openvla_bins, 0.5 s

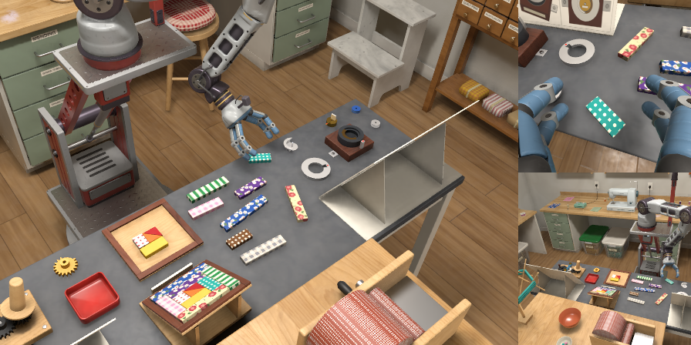R 5 -87 1661, 65 75 11, -57 58 -58, 97, tips 18 -57 147, 18 57 147, -18 57 147, -18 -57 147. Base. Camera 1200, 5 -70 -72

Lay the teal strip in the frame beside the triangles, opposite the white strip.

129 130 130 127 175 179 197 128 128 128 128 128 128 128 128 128 128 128 128 128 128 128
